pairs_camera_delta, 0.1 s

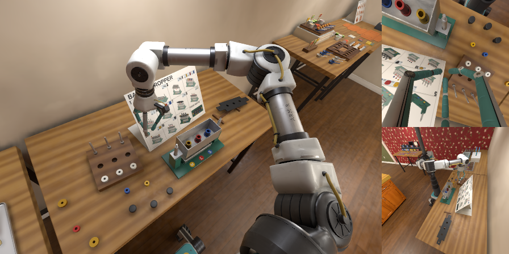R -174 12 713, -13 62 77, -85 33 -41, 20, tips 0 -16 199, 14 8 199, -14 8 199. Base. Camera 1627, 13 -62 -78

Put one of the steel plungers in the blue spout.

position x=-75 y=-3 z=+16 rotation rx=+0.0 ry=+2.1 rz=+3.1 grip=+1 thumb thumb_x=+0 thumb_y=+0 thumb_z=+0 index index_x=+0 index_y=+0 index_z=+0 middle middle_x=+0 middle_y=+0 middle_z=+0 | base forward=+0 left=+0 turn_left=+0.0
